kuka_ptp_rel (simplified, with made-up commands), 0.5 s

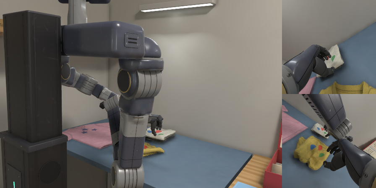R joints -75 11 19 111 -41 -83 47, 395 58 122, 26 8 -96, 97 -1 26, 37, tips 15 21 124, 21 72 125, 4 73 125, -13 73 122, -27 75 109. L joints 21 72 -112 78 6 -62 104, 644 89 75, 42 5 -91, -90 -12 -42, 36, tips 15 -21 124, 21 -73 125, 4 -72 125, -12 -73 122, -28 -75 109. Torso joints 578. Base. Camera -446 -621 484, 78 60 -16, 61 -79 4

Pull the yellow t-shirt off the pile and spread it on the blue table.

R: PTP_REL {A1 0.40, A2 -0.63, A3 0.28, A4 0.86, A5 0.78, A6 0.09, A7 -0.45}
R: GRIP(36.9)
L: PTP_REL {A1 -0.27, A2 -0.64, A3 0.02, A4 -0.32, A5 -0.61, A6 -0.56, A7 0.54}
